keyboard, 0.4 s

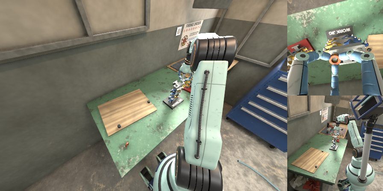R 312 478 613, 0 100 -2, -100 0 5, 25, tips 0 -21 132, 17 9 132, -18 10 132. Base. Head -37 47. Camera 709, 0 73 69, 100 0 0

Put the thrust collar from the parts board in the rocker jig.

> f4 x15
